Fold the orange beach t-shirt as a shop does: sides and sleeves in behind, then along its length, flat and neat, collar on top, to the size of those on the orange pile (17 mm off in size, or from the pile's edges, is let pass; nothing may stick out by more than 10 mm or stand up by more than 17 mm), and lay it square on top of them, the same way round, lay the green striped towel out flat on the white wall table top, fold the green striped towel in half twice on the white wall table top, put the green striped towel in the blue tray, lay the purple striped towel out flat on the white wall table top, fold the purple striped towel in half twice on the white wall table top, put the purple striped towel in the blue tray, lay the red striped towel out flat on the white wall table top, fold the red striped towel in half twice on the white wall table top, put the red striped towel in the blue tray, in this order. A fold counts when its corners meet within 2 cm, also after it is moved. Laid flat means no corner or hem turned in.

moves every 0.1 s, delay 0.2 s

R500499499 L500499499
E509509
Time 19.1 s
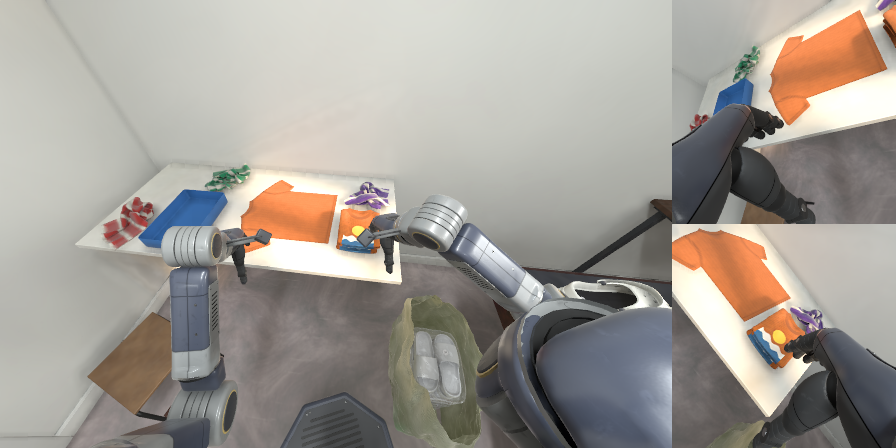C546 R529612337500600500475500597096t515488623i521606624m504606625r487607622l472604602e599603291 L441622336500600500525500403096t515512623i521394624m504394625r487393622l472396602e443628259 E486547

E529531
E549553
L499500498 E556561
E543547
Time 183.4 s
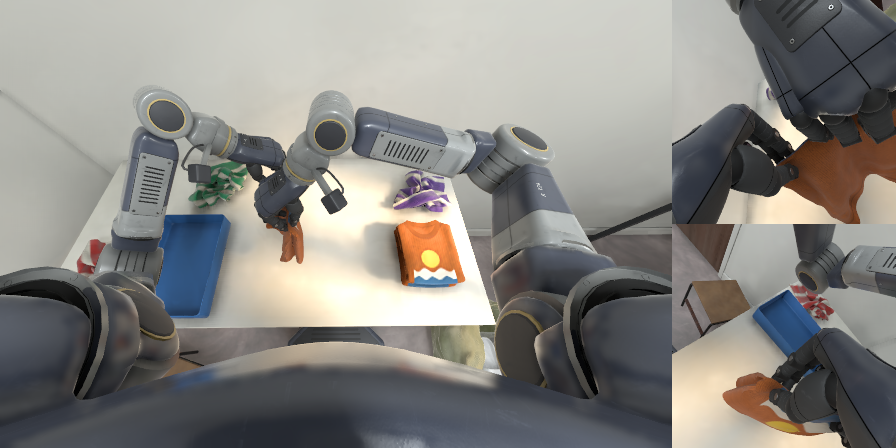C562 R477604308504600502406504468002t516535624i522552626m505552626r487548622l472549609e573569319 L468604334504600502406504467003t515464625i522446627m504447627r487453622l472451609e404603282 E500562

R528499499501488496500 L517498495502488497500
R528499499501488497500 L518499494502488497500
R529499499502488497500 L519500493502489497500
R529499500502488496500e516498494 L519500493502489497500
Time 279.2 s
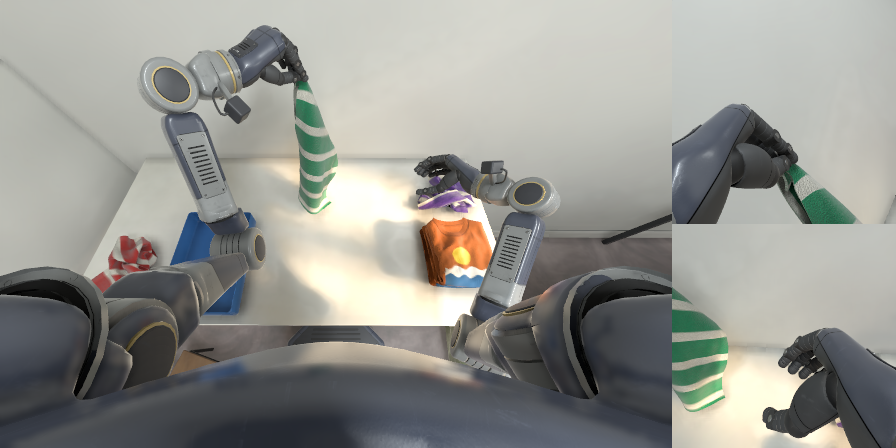C562 R557616347430570514511490599051t515514624i521580625m504580625r487580622l473582609e573627251 L483564371550571549449570451000t513450621i522450626m501450627r487453622l473451609e449612296 E500562

L504498497500514500500
L504498497500514500500
L504499496500514500500
L504499496500513500500
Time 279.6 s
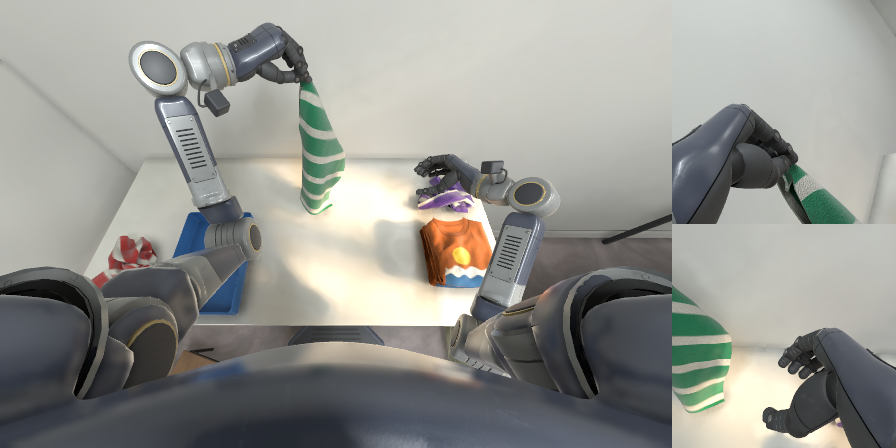C562 R557616347430570514511490599051t515514624i521580625m504580625r487580622l473582609e573627251 L485564369560571537440571463000t513450621i522450626m501451627r487453622l473451609e447608300 E500562

L504499497500512500500
L504499497500511500500
L503499498500509500500
L502499498500506500500
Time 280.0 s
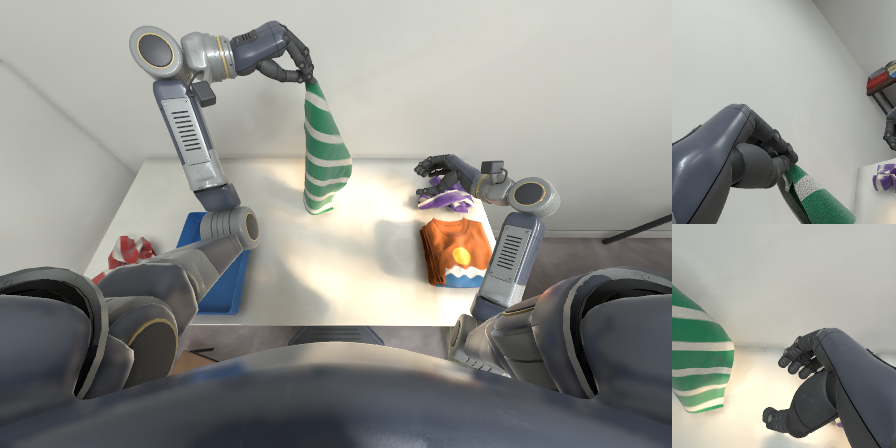C562 R557616347430570514511490599051t515514624i521580625m504580625r487580622l473582609e573627251 L487563368566571525434571475000t513450621i522450626m502451627r487453622l473451609e446604304 E500562

L500499498500503500500
L500499498
hold
hold
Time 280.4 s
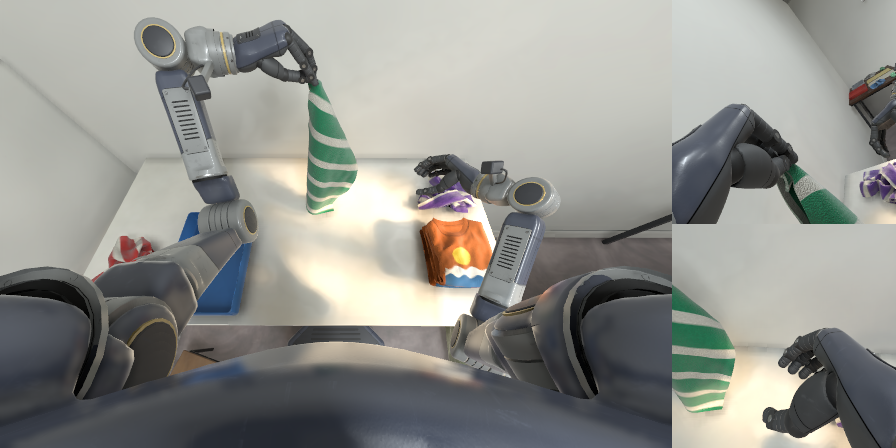C562 R557616347430570514511490599051t515514624i521580625m504580625r487580622l473582609e573627251 L489563367568571518431571482000t513450621i522450626m502451627r487453622l473451609e446601306 E500562

R500500499
hold
hold
hold
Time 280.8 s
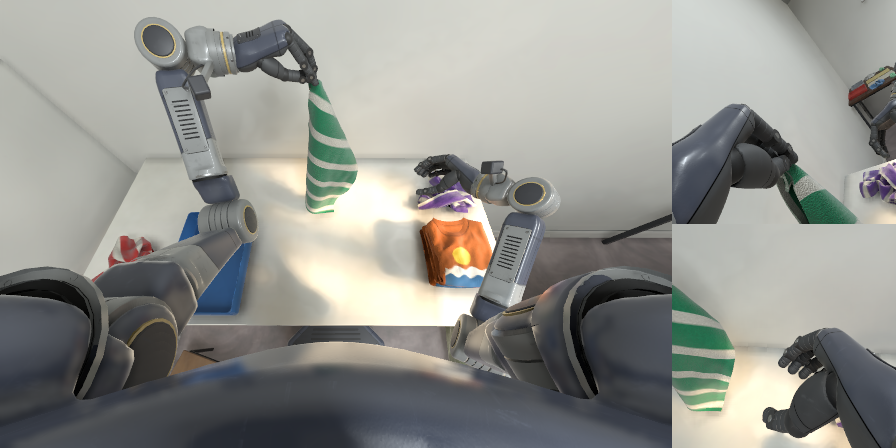C562 R557616347430570514510490599051t515514624i521580625m504580625r487580622l473582609e573627251 L489563367568571518431571482000t513450621i522450626m502451627r487453622l473451609e446601306 E500562

hold
hold
hold
hold
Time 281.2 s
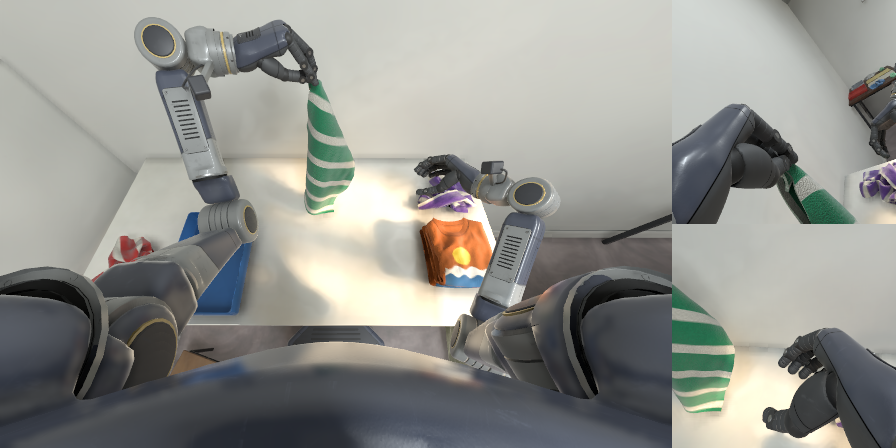C562 R557616347430570514511490599051t515514624i521580625m504580625r487580622l473582609e573627251 L489563367568571518431571482000t513450621i522450626m502451627r487453622l473451609e446601306 E500562

hold
hold
hold
hold
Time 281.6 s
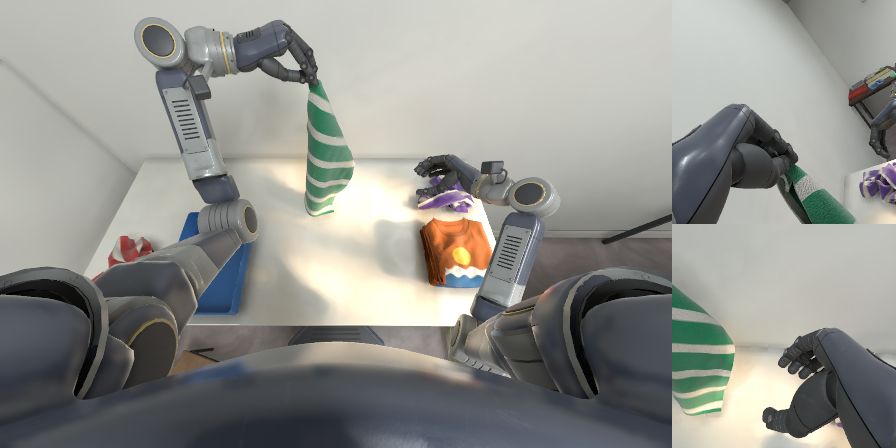C562 R557616347430570514511490599051t515514624i521580625m504580625r487580622l473582609e573627251 L489563367568571518431571482000t513450621i522450626m502451627r487453622l473451609e446601306 E500562

hold
hold
hold
hold
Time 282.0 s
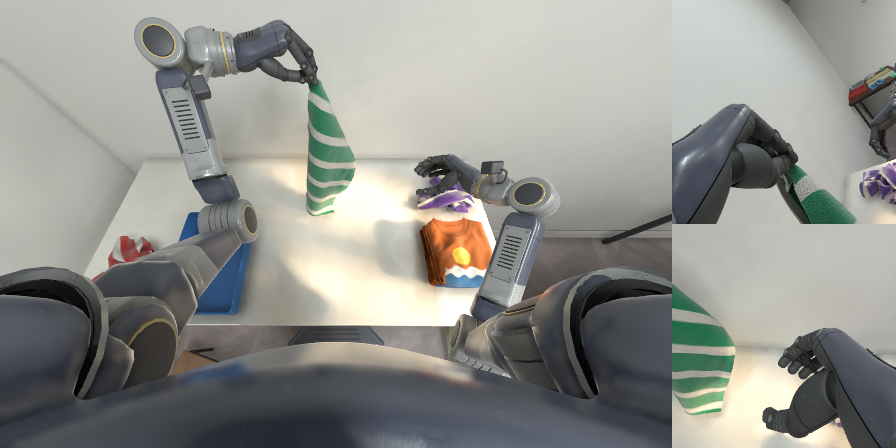C562 R557616347430570514511490599051t515514624i521580625m504580625r487580622l473582609e573627251 L489563367568571518431571482000t513450621i522450626m502451627r487453622l473451609e446601306 E500562

hold
hold
hold
L499502494
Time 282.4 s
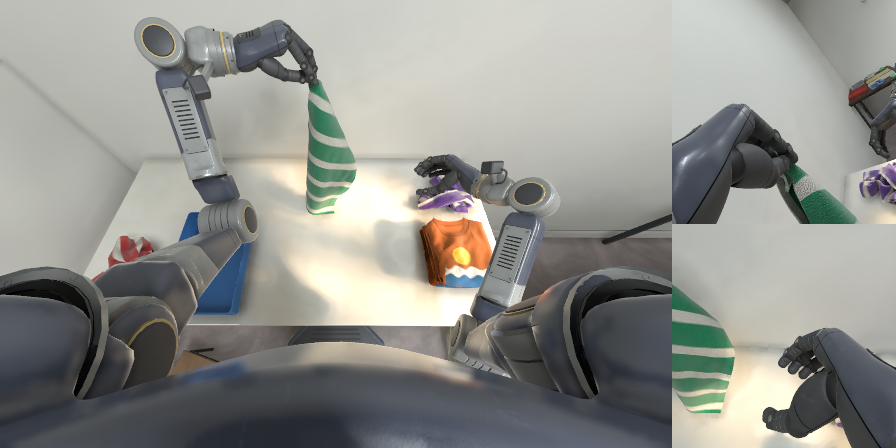C562 R557616347430570514511490599051t515514624i521580625m504580625r487580622l473582609e573627251 L489563367568571518431571482000t513450621i522450626m502451627r487453622l473451609e446601306 E500562

L499505488
L500509481500499501500
L500512477500498501500
L500516474500497502500
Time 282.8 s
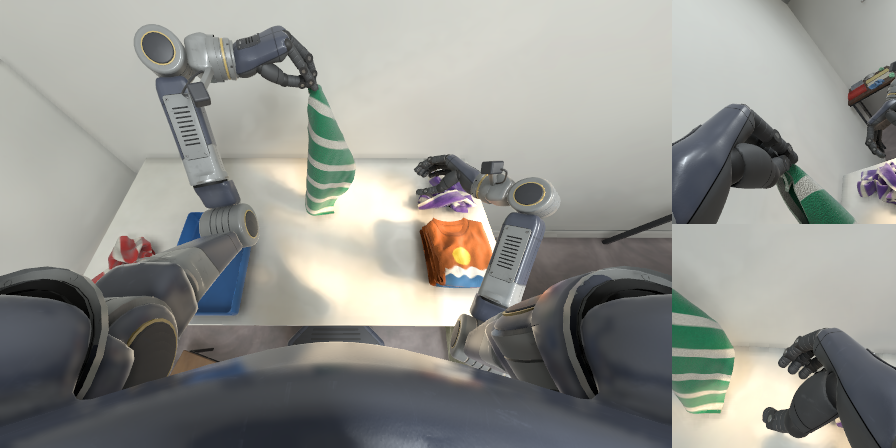C562 R557616347430570514511490599051t515514624i521580625m504580625r487580622l473582609e573627251 L489565364568571518431570482000t513450621i522450626m502451627r487453622l473451609e446603305 E500562

L500518472499497502500
L500519473499498502500
L499520475499498502500
L499522476499497503500
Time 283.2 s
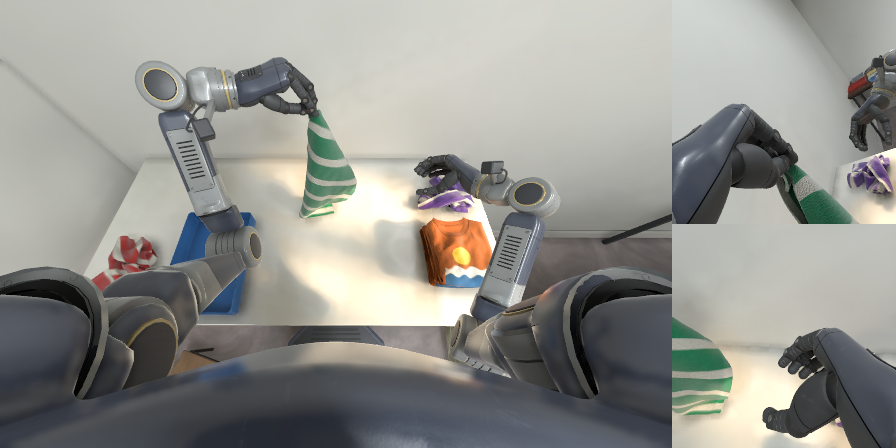C562 R557616347430570514510490599051t515514624i521580625m504580625r487580622l473582609e573627251 L489572353565573521431568478000t513450621i522450625m502451627r487453622l473451609e447612296 E500562

L499524477499497503500
L499524477499497503500
L499525478498496504500
L499525478498496504500
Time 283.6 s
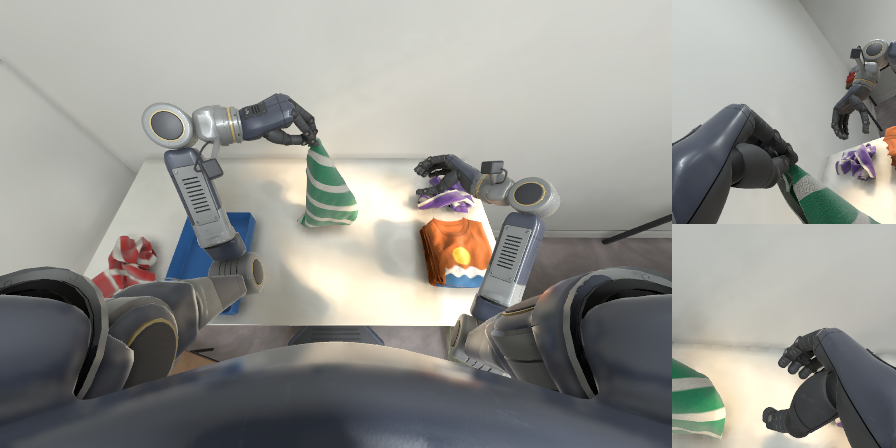C562 R557616347430570514510490599051t515514624i521580625m504580625r487580622l473582609e573627251 L488583343561576523429565474000t513450621i522450625m502451626r487453622l473451609e448620284 E500562

L499526478498497504500
L498526479498497504500
L498526479498496504500
L499525478498496504500
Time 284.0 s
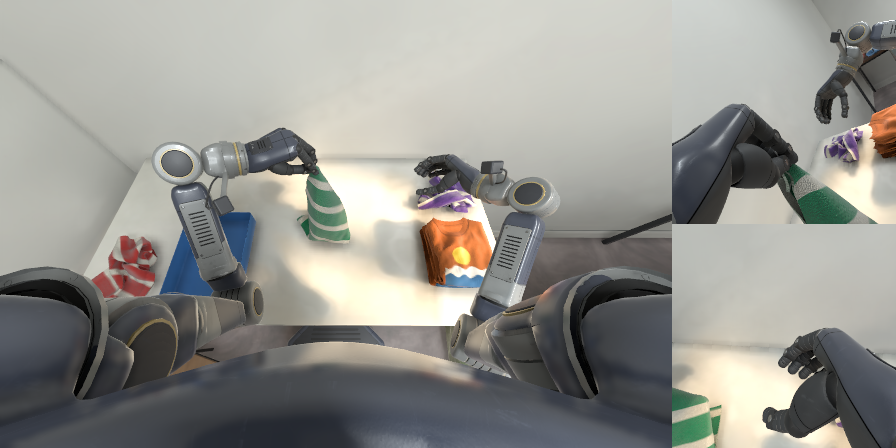C562 R557616347430570514510490599051t515514624i521580625m504580625r487580622l473582609e573627251 L488594334555580524427560468000t513450621i522450625m502451626r487453622l473451609e448626270 E500562

L499524477498496504500
L499524477498496504500
L499524477498496504500
L499524477498496504500
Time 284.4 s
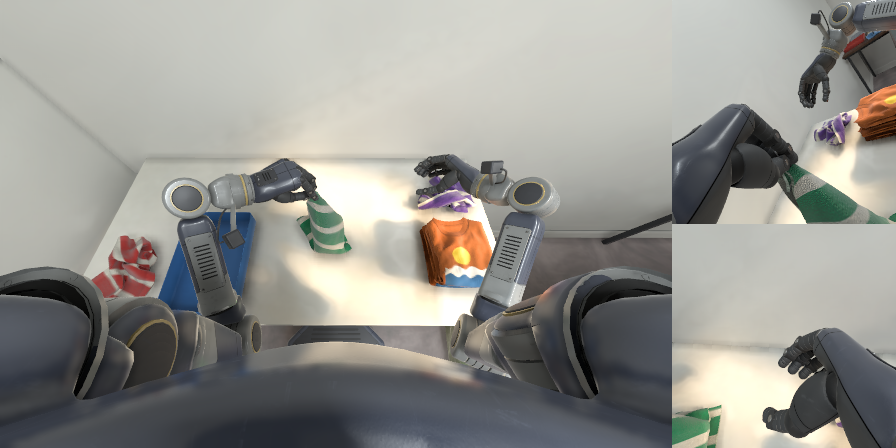C562 R557616347430570514510490599051t515514624i521580625m504580625r487580622l473582609e573627252 L487606325549584525426555461000t513450621i522450626m502451626r487453622l473451609e449629253 E500562

L499524477498496505500
L499523477498496505500
L499523477497496504500
L499523477497495504500
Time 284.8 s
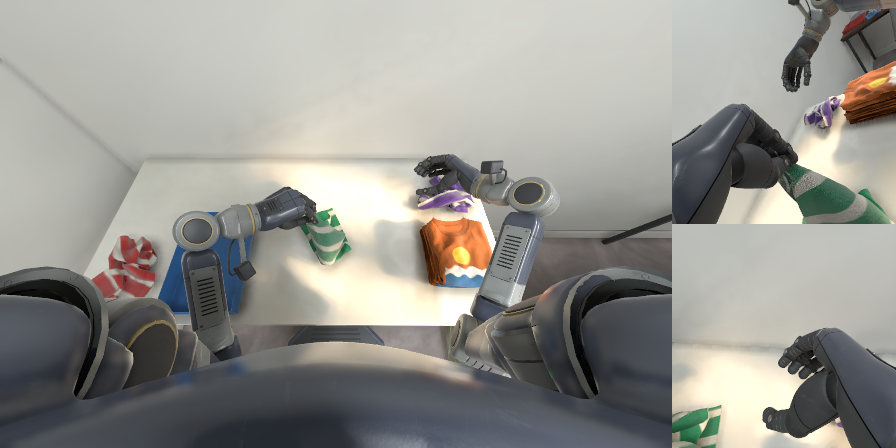C562 R557616347430570514510490599051t515514624i521580625m504580625r487580622l473582609e573627252 L487617316541588525425548455000t513450621i522450626m502451626r487453622l473451609e449628233 E500562

L499523477497495504500
L500521478498496504500e494479460
L500519481498496504500
L499515485498497503500
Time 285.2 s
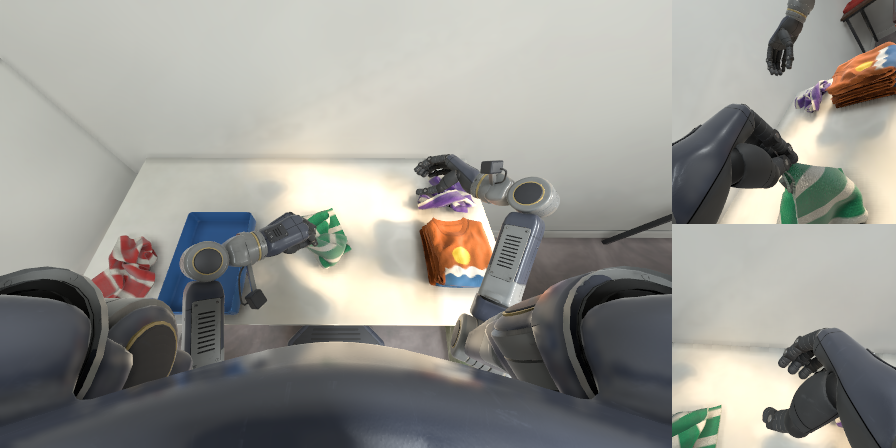C562 R557616347430570514510490599051t515514624i521580625m504580625r487580622l473582609e573627252 L486627306534591524426542447000t513450621i522450626m502451626r487453622l473451609e449622214 E500562

L499510489499498502500
L499505494
hold
hold
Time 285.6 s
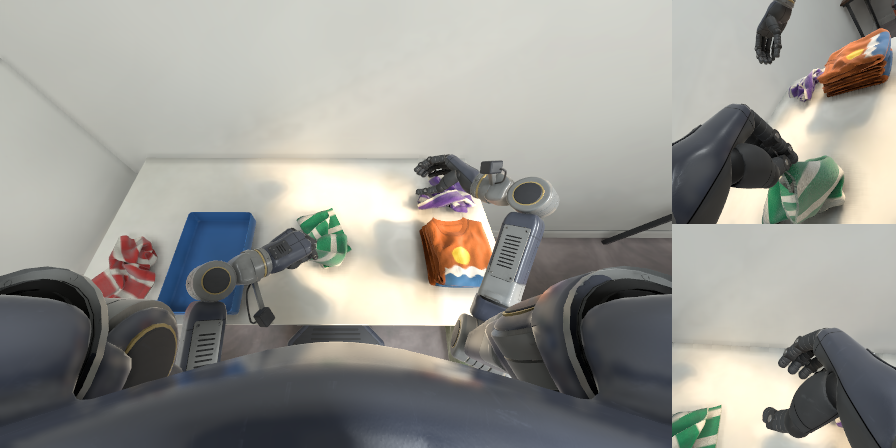C562 R557616347430570514510490599051t515514624i521580625m504580625r487580622l473582609e573627252 L486633300529593523426537444000t513450621i522450626m502451626r487453622l473451609e447614203 E500562

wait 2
Rt500501500i500499500m500499500r500499500l500499500
R497499498500498498500t500505500i500495500m500495500r500495500l500495500 L498501498499500500500
R493499497500495497500l500495500 L496502496
R489499496500492495500t500505500i500495500m500495500r500495500l500495500 L493503494500499500500
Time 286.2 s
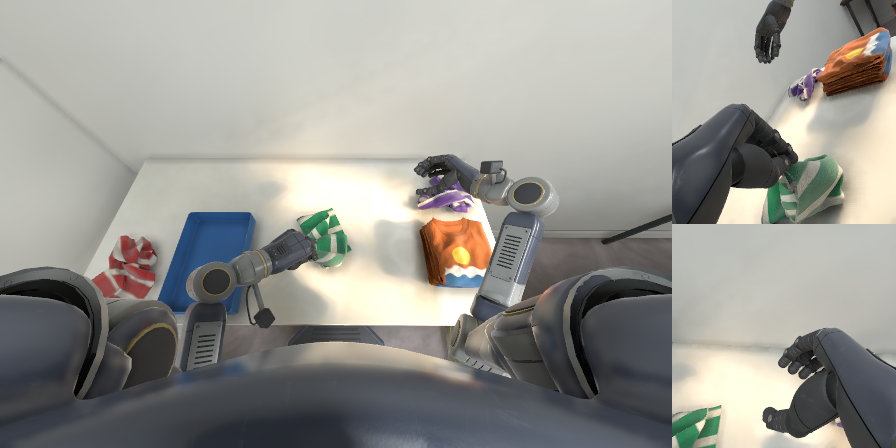C562 R557616347430570514510490599050t515514624i521579625m504579625r487579622l473581609e573627252 L486633300529593523426537444000t513450621i522450626m502451626r487453622l473451609e447614202 E500562

R487500495500490494500i500499500m500499500 L492503492500499501500
R484501494500489492500t501515497i500493499m500496499 L491504491499499501500
R483502494500488492500t500504499i500498500m500499500 L490505490499499501500
R481502494501487492500t501514497i500491499m500495499 L489506490499499502500
